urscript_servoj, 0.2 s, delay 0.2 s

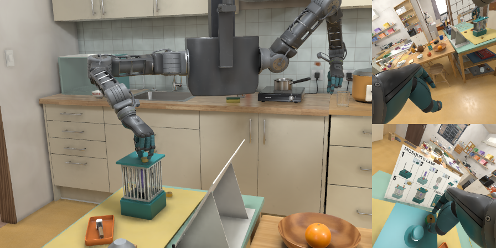R joints 97 72 -108 94 -70 45 149, 566 -363 239, 0 0 -100, 72 69 0, 16, tips 14 25 124, 15 67 125, 7 45 63, -10 42 56. L joints -17 147 -116 119 49 84 23, -17 546 332, -2 -17 -98, -99 17 0, 23, tips 15 -20 124, 15 -73 125, 7 -43 74, -10 -40 66. Torso joints 387. Base. Camera 1837 -311 644, -97 7 -23, 8 100 -3
servoj([1.6892, 1.2487, -1.8884, 1.6401, -1.2212, 0.7803, 2.5996]) # right
rq_move(211) # right
set_thumb([0.014, 0.025, 0.124]) # right
set_index([0.015, 0.067, 0.125]) # right
set_middle([0.007, 0.045, 0.063]) # right
set_ring([-0.010, 0.042, 0.056]) # right
servoj([-0.2966, 2.5616, -2.0188, 2.0857, 0.8589, 1.4657, 0.4086]) # left
rq_move(193) # left
set_thumb([0.015, -0.020, 0.124]) # left
set_index([0.015, -0.073, 0.125]) # left
set_middle([0.007, -0.043, 0.074]) # left
set_ring([-0.010, -0.040, 0.066]) # left
set_torso([0.387])
set_base([0.000, 0.000, 0.0000])

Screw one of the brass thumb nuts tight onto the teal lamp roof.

servoj([1.5729, 1.0598, -1.7469, 1.2923, -0.8756, 1.2399, 1.7390]) # right
rq_move(204) # right
set_thumb([0.015, 0.023, 0.125]) # right
set_index([0.015, 0.070, 0.125]) # right
set_middle([0.007, 0.044, 0.071]) # right
set_ring([-0.010, 0.040, 0.063]) # right
set_middle([0.007, -0.043, 0.073]) # left
